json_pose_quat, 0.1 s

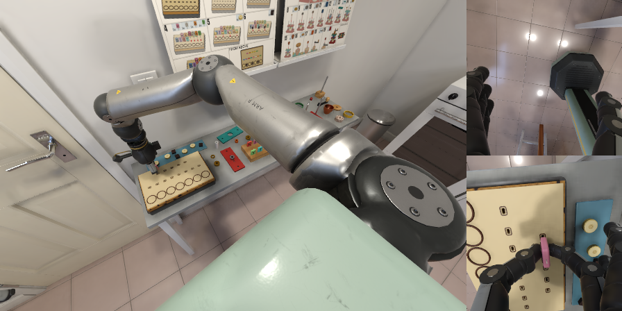R 626 -32 92, 6 -1 -100, 99 -12 6, 1, tips 0 -9 144, 23 78 145, 0 9 145, -23 78 145. L 368 366 260, 0 0 -100, 0 -100 0, 126, tips 0 76 145, 23 -74 147, 0 -74 147, -23 -74 147. Base. Head -37 51. Camera 116 -44 660, 50 -39 -77, -61 -80 0
{"right": {"position": [0.626, -0.032, 0.092], "rotation": [0.024, 0.747, 0.664, 0.020], "gripper": 0.001, "thumb": [0.000, -0.009, 0.144], "index": [0.023, 0.078, 0.145], "middle": [0.000, 0.009, 0.145], "ring": [-0.023, 0.078, 0.145]}, "left": {"position": [0.368, 0.366, 0.260], "rotation": [0.001, 1.000, 0.000, -0.001], "gripper": 0.126, "thumb": [0.000, 0.076, 0.145], "index": [0.023, -0.074, 0.147], "middle": [0.000, -0.074, 0.147], "ring": [-0.023, -0.074, 0.147]}, "base": [0.000, 0.000, 0.000], "head": [-0.651, 0.883]}

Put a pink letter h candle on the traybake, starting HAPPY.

{"right": {"position": [0.627, -0.032, 0.091], "gripper": 0.000, "thumb": [0.000, 0.015, 0.129], "middle": [0.000, -0.027, 0.120]}, "left": {"rotation": [0.000, 1.000, 0.000, 0.000]}}
